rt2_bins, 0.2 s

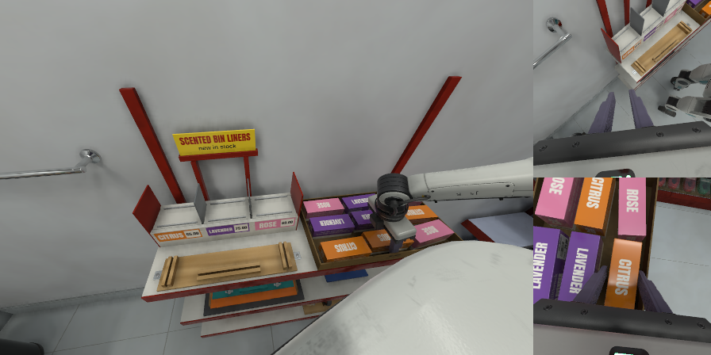R 212 -526 37, -14 -35 -92, -93 37 0, 63. L 451 300 355, 24 -35 -91, -83 -56 0, 30. Base. Head -30 41. Camera 143 -42 565, 65 -37 -66, -50 -87 0

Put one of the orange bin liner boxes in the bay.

0 128 128 128 127 127 128 160 128 128 128 128 128 128 195 128 128 128 128 128
